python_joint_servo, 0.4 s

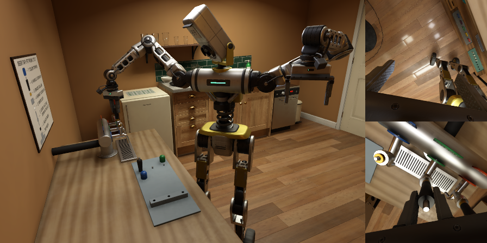R joints 17 135 -60 101 -45 56 145, 196 -596 266, 0 0 -100, 0 -100 0, 26. L joints 1 118 19 108 124 -98 26, 330 374 423, 0 0 -100, 0 -100 0, 110. Torso joints 480. Base. Camera 1198 308 641, -85 -40 -34, -41 91 -5
right.servo_j([0.296, 2.353, -1.053, 1.758, -0.790, 0.977, 2.538])
right.gripper.move(0.026)
left.servo_j([0.012, 2.067, 0.338, 1.890, 2.156, -1.708, 0.446])
left.gripper.move(0.110)
torso.move(0.480)
base.move(0.000, 0.000, 0.000)

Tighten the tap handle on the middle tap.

right.servo_j([0.302, 2.357, -1.059, 1.763, -0.791, 0.971, 2.532])
right.gripper.move(0.041)
